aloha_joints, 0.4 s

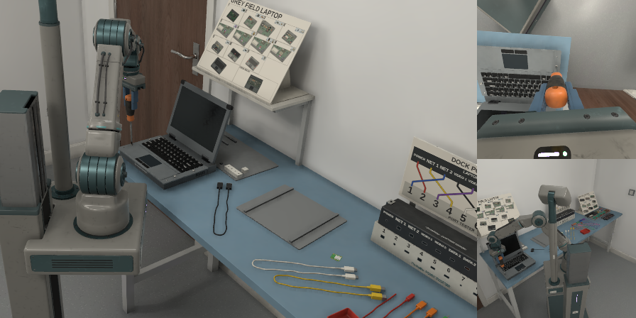R joints -86 31 1 86 -1 64 43, 91 555 202, 0 -1 -100, -70 72 -1, 31. Torso joints 490. Base. Camera 261 -1290 1013, 11 87 -48, 99 -9 8
[-1.499, 0.537, 0.024, 1.497, -0.015, 1.114, 0.756, 0.28, 0.490, 0.000, 0.000, 0.000]

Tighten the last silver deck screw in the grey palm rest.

[-1.499, 0.529, 0.025, 1.489, -0.018, 1.132, 0.749, 0.20, 0.490, 0.000, 0.000, 0.000]
